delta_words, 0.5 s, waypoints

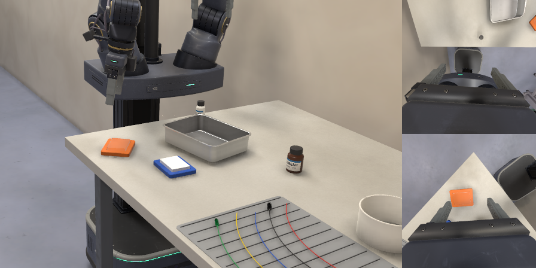R -209 461 1451, -13 99 1, 7 0 100, 86. L 48 285 1761, 0 100 0, -87 0 -49, 110. Camera 604, 2 36 93, 100 -5 0

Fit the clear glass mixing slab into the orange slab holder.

R left 2 up 12 away 5 tipaway 0 L near 1 tipaway 0
